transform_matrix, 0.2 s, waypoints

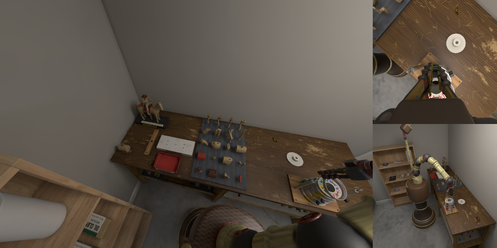R 474 -461 1022, 16 18 -97, 73 -68 -1, 11. Base. Head 16 52. Camera 48 205 1767, 59 17 -79, 27 -96 0
matrix: 0.665 0.730 0.156 0.474 0.707 -0.683 0.183 -0.461 0.241 -0.012 -0.971 1.022; gripper: 0.011
base: 0.000 0.000 0.000
head: 0.272 0.909

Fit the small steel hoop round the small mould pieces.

matrix: 0.666 0.730 0.154 0.476 0.707 -0.684 0.181 -0.460 0.238 -0.012 -0.971 1.012; gripper: 0.000
